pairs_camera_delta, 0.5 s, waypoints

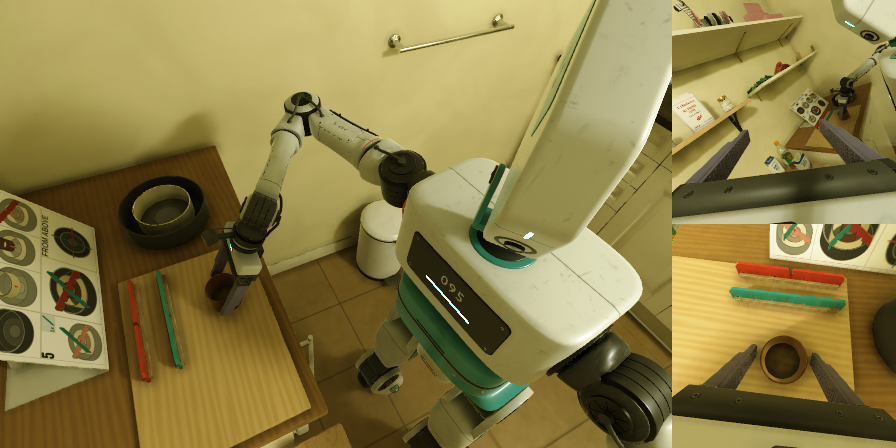R -266 155 894, -45 70 56, -39 -72 58, 99. L 248 306 277, -94 -23 24, 31 -38 87, 128. Base. Camera 845, 3 -63 -77

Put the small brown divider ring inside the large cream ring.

R: position x=+0 y=+1 z=+2 rotation rx=+0.0 ry=-0.1 rz=+0.0 grip=-27 | L: position x=+0 y=+0 z=+0 | base forward=+0 left=+0 turn_left=+0.0
